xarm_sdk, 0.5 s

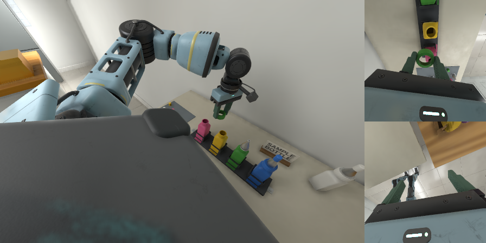R 352 -363 252, 0 -1 -100, 0 -100 1, 110. L 472 307 207, -1 1 -100, -99 10 1, 43. Base. Head 58 47. Camera 132 68 560, 36 59 -73, 85 -52 0
right.set_servo_cartesian([352.2, -363.0, 251.5, 179.6, -0.2, 0.0])
right.set_gripper_position(850)
left.set_servo_cartesian([472.3, 307.4, 206.9, 179.3, 0.6, -96.0])
left.set_gripper_position(330)
base.move(0.0, 0.0, 0.0)
head.move(58.4, 46.5)

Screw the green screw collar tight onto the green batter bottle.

right.set_servo_cartesian([352.2, -363.0, 251.1, 179.7, -0.2, 0.0])
left.set_servo_cartesian([478.9, 183.9, 210.6, 179.9, 0.5, -93.6])
left.set_gripper_position(255)
base.move(0.1, 0.0, 0.0)
